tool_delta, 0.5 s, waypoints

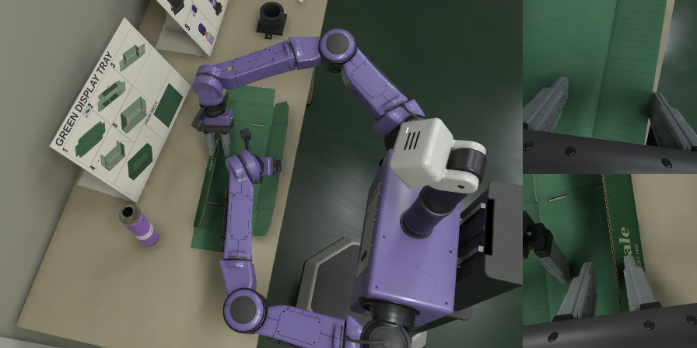R -151 1163 608, 5 86 -51, -98 13 13, 34. L -22 1194 578, 25 84 47, 97 -21 -14, 94. Base. Camera 1225, -2 91 42, 100 3 0

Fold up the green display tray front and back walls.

R498497505503500501486 L499495501500500499500 B500500500
